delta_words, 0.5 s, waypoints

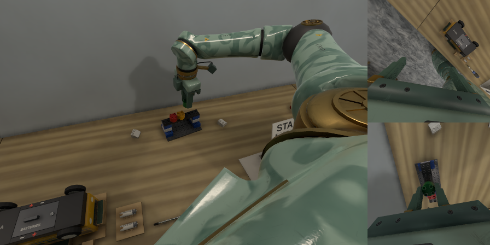R 12 451 482, 1 100 0, 42 -1 -91, 30. L -488 173 -118, 0 100 0, 71 0 71, 110. Base. Head -45 50. Camera 600, 0 77 64, 100 0 0

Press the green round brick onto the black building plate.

R right 6 down 18 away 6 tipaway 3 cw 2 tipright 6 close 10 L right 0 tipaway 0 B500500500
